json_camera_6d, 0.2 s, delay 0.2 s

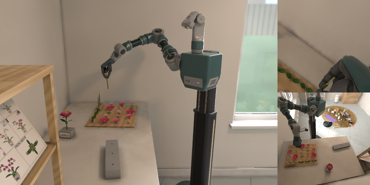R -234 -117 1836, 1 96 27, -100 1 1, 0, tips 16 39 124, 16 56 125, 7 44 66, -10 42 59, -21 40 53. Base. Camera 727, 0 -96 -28
{"arm": {"position": [-0.234, -0.117, 1.836], "rotation": [-0.003, 0.273, -0.962, -1.000, 0.011, 0.006], "gripper": 0.000, "thumb": [0.016, 0.039, 0.124], "index": [0.016, 0.056, 0.125], "middle": [0.007, 0.044, 0.066], "ring": [-0.010, 0.042, 0.059], "little": [-0.021, 0.040, 0.053]}, "base": [0.000, 0.000, 0.000]}

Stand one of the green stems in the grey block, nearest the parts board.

{"arm": {"position": [-0.283, -0.106, 1.757], "rotation": [0.310, 0.264, -0.913, -0.951, 0.096, -0.295], "gripper": 0.000, "thumb": [0.017, 0.043, 0.123], "index": [0.016, 0.052, 0.124], "middle": [0.007, 0.044, 0.066], "ring": [-0.010, 0.042, 0.059], "little": [-0.021, 0.040, 0.053]}, "base": [0.000, 0.000, 0.000]}
